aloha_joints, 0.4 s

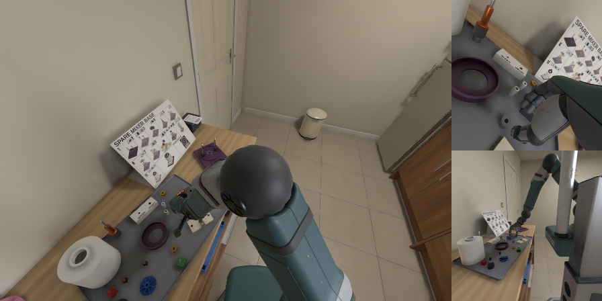R joints -60 31 126 -16 0, 298 444 66, 2 4 -100, 50 87 4, 35, tips 15 22 124, 24 72 125, 6 72 125. Torso joints 686. Base. Camera 19 190 780, 69 15 -71, 21 -98 0
[-1.049, 0.543, 2.195, -0.283, 0.000, 0.36, 0.015, 0.022, 0.124, 0.024, 0.072, 0.125, 0.006, 0.072, 0.125, 0.686, 0.000, 0.000, 0.000]

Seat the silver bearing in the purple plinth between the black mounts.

[-1.054, 0.558, 2.191, -0.293, 0.003, 0.36, 0.015, 0.022, 0.124, 0.024, 0.072, 0.125, 0.006, 0.072, 0.125, 0.686, 0.000, 0.000, 0.000]
